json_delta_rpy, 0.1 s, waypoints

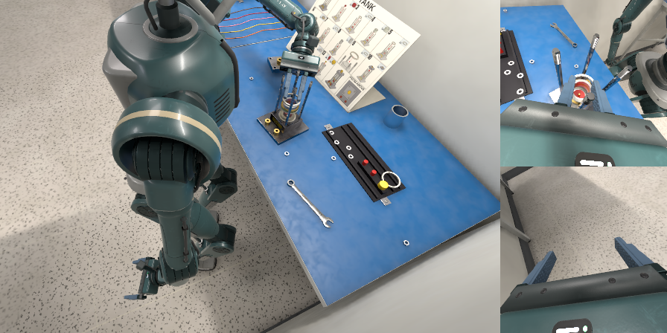R -183 -311 478, -82 -1 -57, -1 100 0, 110. L 327 128 1025, -14 -81 -57, -98 18 -1, 30. Base. Camera 165 -491 1568, 6 55 -84, 100 2 9

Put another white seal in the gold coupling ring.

{"right": {"position": {"x": 0.0, "y": -0.2, "z": 0.0}, "rotation": {"roll": 0.0, "pitch": 0.2, "yaw": 0.0}}, "left": {"position": {"x": 0.0, "y": 0.0, "z": -6.0}, "grip": 0.29}, "base": {"forward": -0.3, "left": 0.0, "turn_left": 0.0}}
